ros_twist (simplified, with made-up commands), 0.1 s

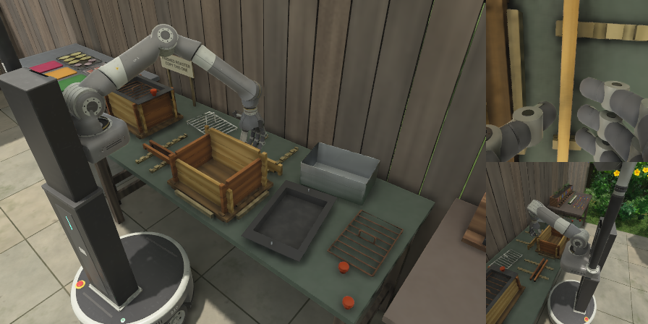R 582 -369 97, 0 0 -100, 99 -11 0, 21, tips 0 -23 175, 30 22 178, 0 21 178, -30 21 178. Base. Camera -533 -1165 1016, 64 49 -59, 58 -81 -4

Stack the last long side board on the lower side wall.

twist: {linear: {x: 0.001, y: -0.004, z: -0.076}, angular: {x: 0.00, y: 0.00, z: 0.00}}
gripper: {position: 0.022}
thumb: {thumb_x: 0.000, thumb_y: 0.000, thumb_z: 0.000}
index: {index_x: 0.000, index_y: 0.000, index_z: 0.000}
middle: {middle_x: 0.000, middle_y: 0.000, middle_z: 0.000}
ring: {ring_x: 0.000, ring_y: 0.000, ring_z: 0.000}
cmd_vel: {linear: {x: 0.000, y: 0.000}, angular: {z: 0.00}}
